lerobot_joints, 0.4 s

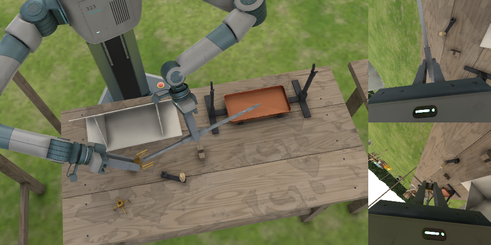R joints 81 58 -88 107 -76 34 -68, 670 -170 282, 37 72 -58, -84 -1 -55, 23. L joints 100 26 -104 113 -119 76 2, 673 69 278, 55 -2 -83, -83 0 -55, 18. Torso joints 784. Base. Camera 1164 -158 1492, -41 16 -90, 46 88 -5
{"right_j1.pos": 81.5, "right_j2.pos": 57.9, "right_j3.pos": -88.0, "right_j4.pos": 106.6, "right_j5.pos": -76.1, "right_j6.pos": 34.4, "right_j7.pos": -67.6, "right_grip.pos": 18, "left_j1.pos": 100.3, "left_j2.pos": 26.3, "left_j3.pos": -103.7, "left_j4.pos": 112.9, "left_j5.pos": -119.5, "left_j6.pos": 76.4, "left_j7.pos": 2.3, "left_grip.pos": 14, "t1.pos": 783.6, "forward.pos": 0.0, "left.pos": 0.0, "turn_left.pos": 0.0}

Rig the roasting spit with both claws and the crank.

{"right_j1.pos": 82.3, "right_j2.pos": 51.3, "right_j3.pos": -90.9, "right_j4.pos": 108.8, "right_j5.pos": -88.5, "right_j6.pos": 28.6, "right_j7.pos": -51.9, "right_grip.pos": 10, "left_j1.pos": 100.6, "left_j2.pos": 26.2, "left_j3.pos": -103.7, "left_j4.pos": 113.0, "left_j5.pos": -119.4, "left_j6.pos": 76.7, "left_j7.pos": 2.2, "left_grip.pos": 0, "t1.pos": 783.6, "forward.pos": 0.0, "left.pos": 0.0, "turn_left.pos": 0.0}
